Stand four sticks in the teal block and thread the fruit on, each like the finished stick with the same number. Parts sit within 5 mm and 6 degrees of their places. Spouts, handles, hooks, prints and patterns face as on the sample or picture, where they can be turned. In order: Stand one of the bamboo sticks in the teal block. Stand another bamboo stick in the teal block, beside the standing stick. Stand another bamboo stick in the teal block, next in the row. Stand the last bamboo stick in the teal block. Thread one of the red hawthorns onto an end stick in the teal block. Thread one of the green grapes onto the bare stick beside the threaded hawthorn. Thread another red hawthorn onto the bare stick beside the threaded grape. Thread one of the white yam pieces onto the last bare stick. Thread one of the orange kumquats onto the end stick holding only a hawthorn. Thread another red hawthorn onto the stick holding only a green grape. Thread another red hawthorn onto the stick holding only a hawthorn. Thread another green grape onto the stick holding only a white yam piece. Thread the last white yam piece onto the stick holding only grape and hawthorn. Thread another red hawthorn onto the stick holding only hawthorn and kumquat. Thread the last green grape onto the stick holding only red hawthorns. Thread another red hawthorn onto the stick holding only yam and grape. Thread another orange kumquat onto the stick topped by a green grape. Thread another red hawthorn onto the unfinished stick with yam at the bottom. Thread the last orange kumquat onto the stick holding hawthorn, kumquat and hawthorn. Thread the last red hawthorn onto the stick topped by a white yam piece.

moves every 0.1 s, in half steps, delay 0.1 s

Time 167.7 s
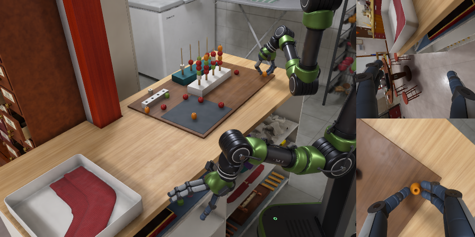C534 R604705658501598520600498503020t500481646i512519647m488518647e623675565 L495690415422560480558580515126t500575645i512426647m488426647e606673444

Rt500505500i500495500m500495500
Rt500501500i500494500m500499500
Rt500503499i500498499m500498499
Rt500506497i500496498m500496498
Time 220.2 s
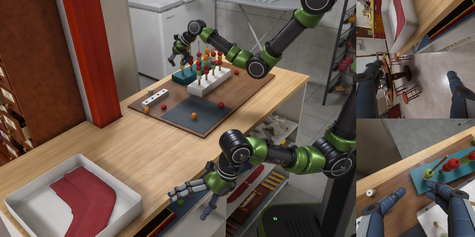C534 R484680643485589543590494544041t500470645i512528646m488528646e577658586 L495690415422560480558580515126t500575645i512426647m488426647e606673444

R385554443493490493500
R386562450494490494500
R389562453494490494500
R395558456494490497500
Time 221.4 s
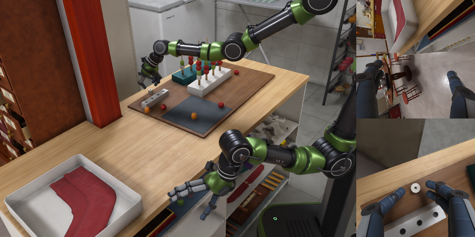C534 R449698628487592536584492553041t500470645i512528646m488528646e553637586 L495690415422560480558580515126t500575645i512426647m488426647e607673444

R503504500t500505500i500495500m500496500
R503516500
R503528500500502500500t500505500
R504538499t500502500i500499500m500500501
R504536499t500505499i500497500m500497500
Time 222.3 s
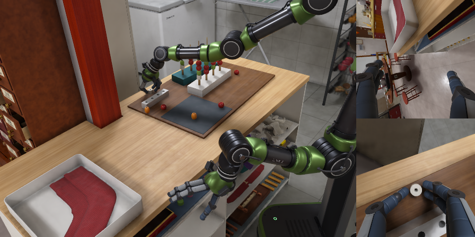C534 R449707628487592536585491552027t500478645i512522646m488524646e550634587 L495690415422560480558580515126t500575645i512426647m488426647e607673444

R504498499
hold
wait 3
R504496496
hold
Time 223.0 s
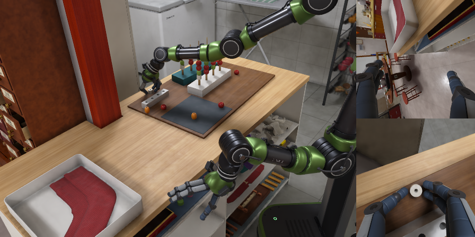C534 R449707628487592536585491552030t500476645i512523646m488523646e550634587 L495690415422560480558580515126t500575645i512426647m488426647e607673444

hold
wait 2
Rt500504500i500496500m500495500
hold
Rm500495500
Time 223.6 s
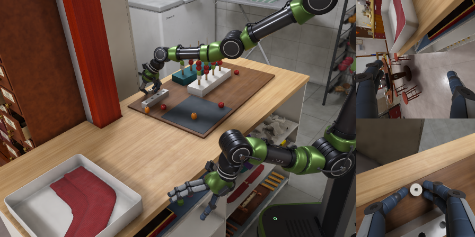C534 R450707628487592536585491552029t500477645i512523646m488522646e551634587 L495690415422560480558580515126t500575645i512426647m488426647e607673444

Rt500504500i500496500m500495500
Ri500496500m500495500
Rt500504500m500495500
Rt500499500i500501500m500495500
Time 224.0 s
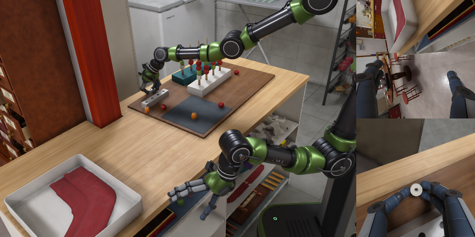C534 R450707628487592536585491552019t500481645i512518646m488516647e551634587 L495690415422560480558580515126t500575645i512426647m488426647e607673444

Rt500505498i500496499m500496498
Rt500512495i500491497m500491496
Rt500513495
R504490499
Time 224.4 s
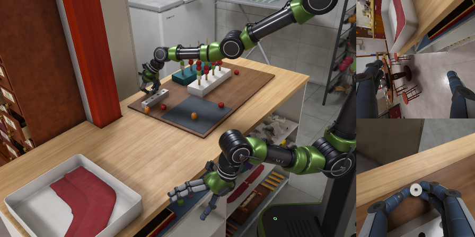C534 R450707628487592536585491552016t500482645i512517646m488514646e551634587 L495690415422560480558580515126t500575645i512426647m488426647e607673444

R504478499i500491497
R511462503500502500500m500491497
R523450511500508500500t500512496
R541438521500514500500i500490497
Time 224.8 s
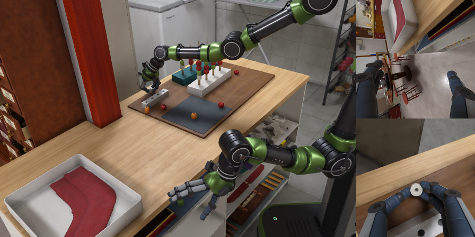C534 R450705628487592536585491552015t500483644i512517646m488514646e552636586 L495690415422560480558580515126t500575645i512426647m488426647e607673444

R558424532500520500500m500490496
R573412537500526500500t500513495i500489496m500489496
R577404542500530500500t500514494i500487495m500488495
R580400544501534499500t500515494i500486495
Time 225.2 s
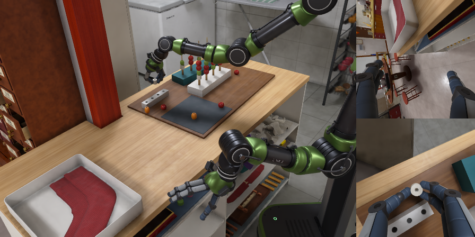C534 R458693632491593537590492544015t500483644i512517646m488514646e559644586 L495690415422560480558580515126t500575645i512426647m488426647e607673444

R578398543501536499500m500488495
R577396542501538499500
R574394542500538500500
R573394543500538500500
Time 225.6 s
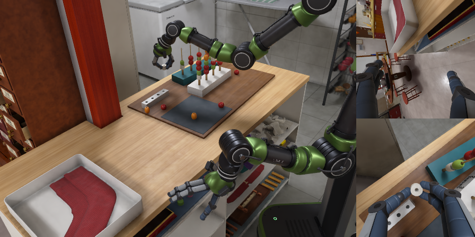C534 R471677640498592538596492525014t500484644i512517646m488513646e564648587 L495690415422560480558580515126t500575645i512426647m488426647e606673444

R575398546501538499500
R581408554500538497500
R588426561500538497500
R596446574500536500500
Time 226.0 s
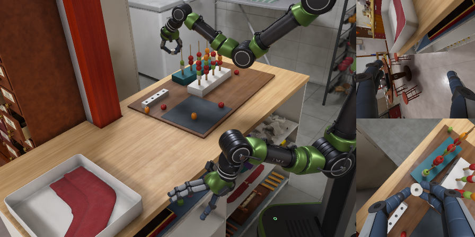C534 R485658649507592537600492501014t500484644i512517646m488513646e565647592 L495690415422560480558580515126t500575645i512426647m488426647e606673444

R599466579500532500500
R594482587501528499500
R586492590501522499500
R570500583501516499500
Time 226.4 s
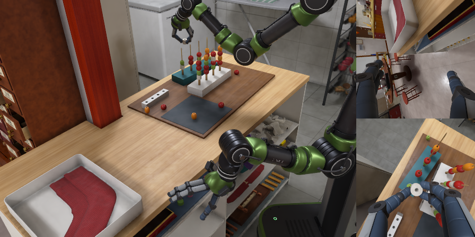C534 R499653660513592536598492485014t500484644i512517646m488513646e569647597 L495690415422560480558580515126t500575645i512426647m488426647e606673444

R553502569
R536502546500504500500
R519500524
hold
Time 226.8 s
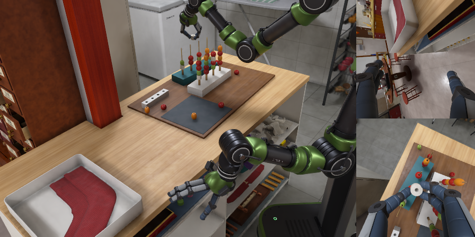C534 R509654673516592535597491478014t500484644i512517646m488513646e573647603 L495690416422560480558580515126t500575645i512426647m488426647e606673444

R503498500
hold
hold
R510498504
R517500514
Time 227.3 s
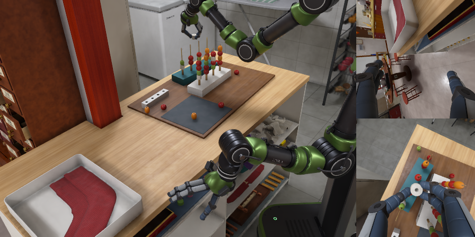C534 R510654674516592535597491477014t500484644i512517646m488513646e573647603 L495690416422560480558580515126t500575645i512426647m488426647e606673444

R527504524
R531506531
R530510529
R524512524
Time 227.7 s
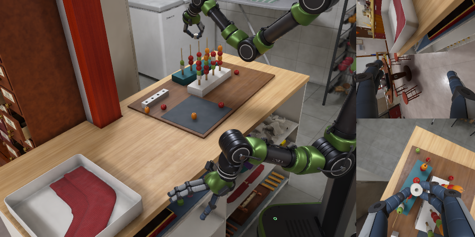C534 R513654678516592535597491477014t500484644i512517646m488513646e575647604 L495690416422560480558580515126t500575645i512426647m488426647e606673444

R516516513
R509516506500500500500
R504518499
R503518497
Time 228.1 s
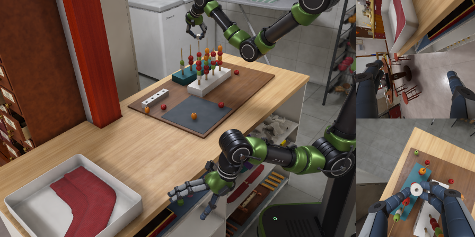C534 R516658681516592534597491477014t500484644i512517646m488513646e577649605 L495690416422560480558580515126t500575645i512426647m488426647e606673444

R501522496
R501526499
R501534499
R503544497i500485494m500489496
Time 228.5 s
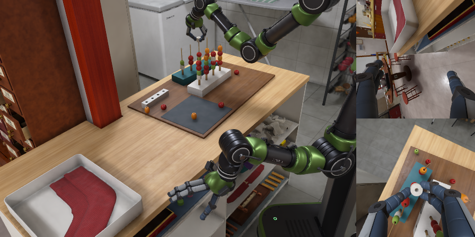C534 R516661681516592535597491477014t500484644i512517646m488513646e578650604 L495690415422560480558580515126t500575645i512426647m488426647e606673444

R501554499
R501562499
R501564499
R504562499
